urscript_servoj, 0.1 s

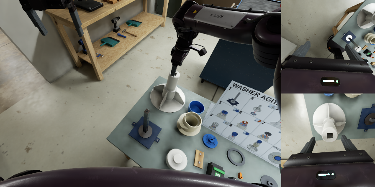R joints 105 9 -130 51 -69 34 -107, 643 -160 985, 0 0 -100, -87 50 0, 82. L joints 150 25 -145 80 -84 54 121, 521 277 1243, 0 0 -100, 0 -100 0, 110. Torso joints 764. Base. Camera 130 4 1465, 58 3 -81, 5 -100 0
servoj([1.8331, 0.1568, -2.2652, 0.8861, -1.2002, 0.6008, -1.8627]) # right
rq_move(65) # right
servoj([2.6237, 0.4283, -2.5345, 1.3923, -1.4670, 0.9492, 2.1079]) # left
rq_move(0) # left
set_torso([0.764])
set_base([0.000, 0.000, 0.0000])

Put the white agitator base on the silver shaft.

servoj([1.8137, 0.1693, -2.2541, 0.9112, -1.1813, 0.5699, -1.8423]) # right
servoj([2.6217, 0.4263, -2.5353, 1.3892, -1.4667, 0.9504, 2.1066]) # left
set_base([0.000, 0.000, -0.0002])
